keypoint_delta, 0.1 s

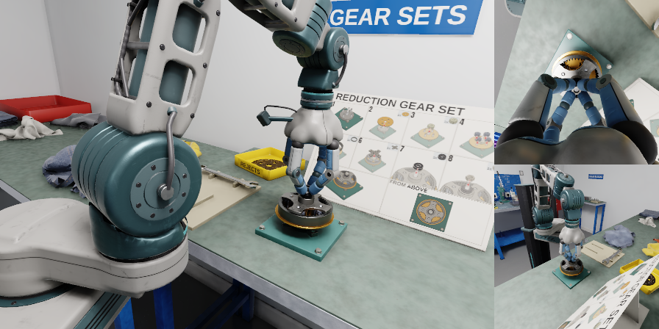R 134 259 574, 1 100 0, 72 0 69, 14, tips 0 -16 157, 15 0 157, 0 17 158, -16 0 157. Base. Camera 371, 1 36 93, 100 -4 0

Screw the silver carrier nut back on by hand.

R501500499504500518493500483t500510495i486500492m500484492r515500492 B500500500
